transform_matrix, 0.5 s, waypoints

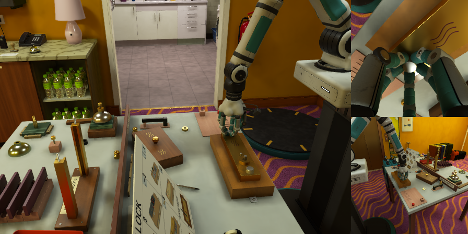R 486 66 78, 0 0 -100, 99 -12 0, 17, tips 0 -16 146, 16 -5 146, 11 13 146, -10 13 146, -16 -6 145. Base. Camera 808 1014 662, -9 -88 -47, -99 11 -1
matrix: 0.120 0.993 -0.002 0.486 0.993 -0.120 0.000 0.066 0.000 -0.002 -1.000 0.078; gripper: 0.017; thumb: 0.000 -0.016 0.146; index: 0.016 -0.005 0.146; middle: 0.011 0.013 0.146; ring: -0.010 0.013 0.146; little: -0.016 -0.006 0.145
base: 0.000 0.000 0.000

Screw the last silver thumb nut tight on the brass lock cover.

matrix: 0.915 0.403 -0.003 0.486 0.403 -0.915 -0.001 0.065 -0.003 0.000 -1.000 0.079; gripper: 0.002; thumb: 0.000 0.002 0.135; index: -0.009 0.003 0.129; middle: -0.009 -0.007 0.128; ring: 0.006 -0.010 0.128; little: 0.008 0.004 0.129
